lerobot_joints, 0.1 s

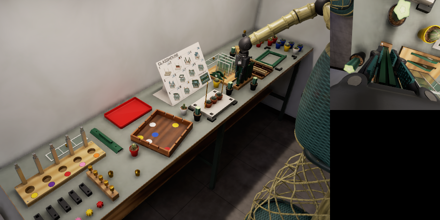R joints 109 53 44 104 -85 -58 -44, 710 -358 108, 0 0 -100, 100 -2 0, 19. Torso joints 808. Base. Camera -73 1218 1134, 54 -57 -62, -73 -69 0
{"j1.pos": 109.0, "j2.pos": 52.9, "j3.pos": 44.4, "j4.pos": 103.9, "j5.pos": -85.4, "j6.pos": -58.2, "j7.pos": -43.9, "grip.pos": 17, "t1.pos": 807.8, "forward.pos": 0.0, "left.pos": 0.0, "turn_left.pos": 0.0}

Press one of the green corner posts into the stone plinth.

{"j1.pos": 109.8, "j2.pos": 53.0, "j3.pos": 44.4, "j4.pos": 104.0, "j5.pos": -84.8, "j6.pos": -58.9, "j7.pos": -44.2, "grip.pos": 0, "t1.pos": 807.7, "forward.pos": 0.0, "left.pos": 0.0, "turn_left.pos": 0.0}
